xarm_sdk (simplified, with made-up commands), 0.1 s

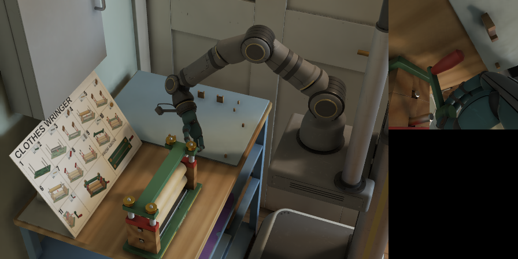R 407 210 99, -32 95 2, -59 -18 -79, 16, tips 14 25 104, 18 53 105, 4 53 105. Base. Camera -83 1377 1249, 29 -70 -65, -93 -37 -1
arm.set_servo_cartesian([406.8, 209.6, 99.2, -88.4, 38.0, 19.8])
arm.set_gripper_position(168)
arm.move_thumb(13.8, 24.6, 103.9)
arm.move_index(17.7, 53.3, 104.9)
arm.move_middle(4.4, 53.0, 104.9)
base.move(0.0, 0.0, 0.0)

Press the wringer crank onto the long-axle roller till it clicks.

arm.set_servo_cartesian([407.1, 211.3, 98.5, -89.0, 44.0, 16.9])
arm.set_gripper_position(11)
arm.move_thumb(14.7, 48.0, 94.8)
arm.move_index(16.8, 38.3, 98.9)
arm.move_middle(4.5, 40.6, 98.7)
base.move(0.0, -0.1, 0.0)
